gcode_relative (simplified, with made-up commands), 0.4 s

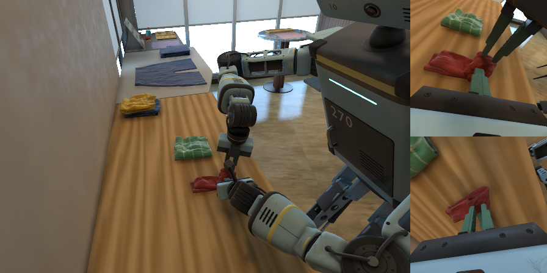R 428 -143 869, 16 -6 -99, -92 36 -17, 13. L 447 -110 833, -3 -87 -50, -100 4 -1, 0. Base. Camera 652 506 1445, -18 -82 -55, -97 24 -4

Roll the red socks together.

T1 G91 G1 X-4.1 Y1.1 Z-3.1 A-1.4 B-3.8 C-0.4 S13.5
T2 G91 G1 X0.0 Y0.0 Z0.0 A0.0 B0.0 C0.0 S3.2
